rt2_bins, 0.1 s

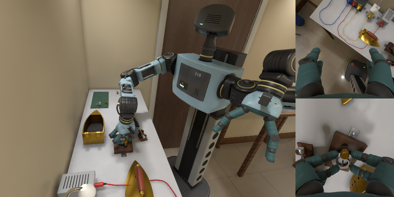R 470 -26 40, 1 -13 -99, 100 8 0, 23, tips 19 -20 109, 19 20 109, -19 19 109, -19 -19 109. L 316 376 317, 42 8 -90, 27 -96 4, 112, tips 19 66 131, 19 -66 131, -19 -66 131, -19 66 131. Base. Camera 720 496 583, -51 -73 -46, -84 53 10

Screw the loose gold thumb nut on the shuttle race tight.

0 131 130 127 128 128 171 203 128 128 128 128 128 128 128 128 128 128 128 128 128 128 128 128 128 128 0 128 128 128 128 128 128 128 128 128 128 128 128 128 128 128
